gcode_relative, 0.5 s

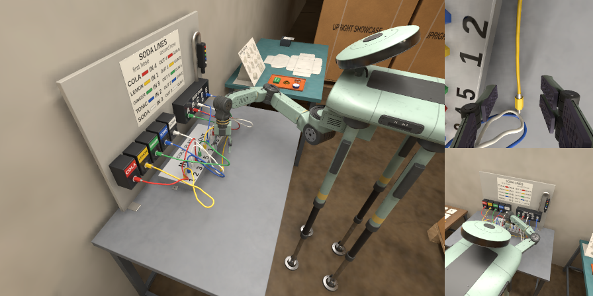R 625 230 89, -8 14 -99, -87 -49 0, 56. Base. Camera 112 1006 915, 41 -62 -66, -84 -55 -1

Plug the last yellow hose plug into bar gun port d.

G91 G1 X-3.3 Y4.8 Z-23.0 A0.0 B0.0 C0.0 S31.7
